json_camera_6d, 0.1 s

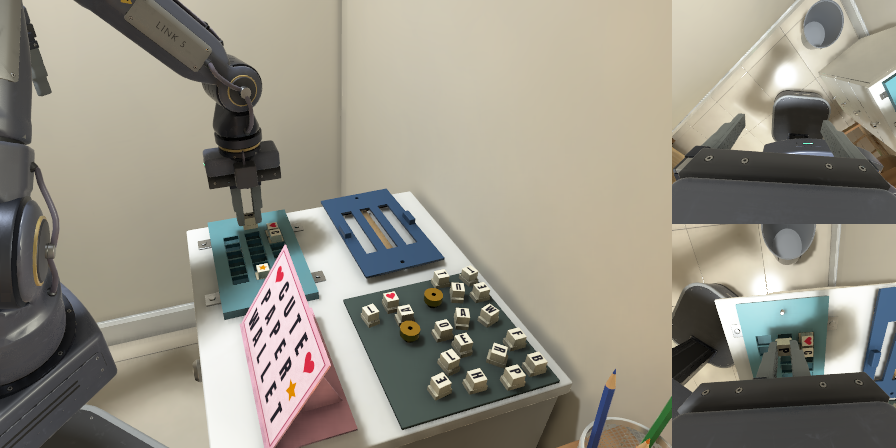R -145 -14 800, 0 82 57, 95 -18 25, 17. L -531 -238 803, 0 82 58, 89 26 -37, 110. Base. Camera 1226, -1 -82 -58
{"right": {"position": [-0.145, -0.014, 0.800], "rotation": [-0.304, -0.542, 0.784, 0.953, -0.177, 0.247], "gripper": 0.017}, "left": {"position": [-0.531, -0.238, 0.803], "rotation": [0.456, -0.515, 0.725, 0.890, 0.261, -0.374], "gripper": 0.110}, "base": [0.000, 0.000, 0.000]}

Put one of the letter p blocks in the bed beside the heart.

{"right": {"position": [-0.145, -0.012, 0.801], "rotation": [-0.306, -0.544, 0.781, 0.952, -0.178, 0.249], "gripper": 0.013}, "left": {"position": [-0.531, -0.238, 0.803], "rotation": [0.456, -0.516, 0.725, 0.890, 0.261, -0.374], "gripper": 0.110}, "base": [0.000, 0.000, 0.000]}
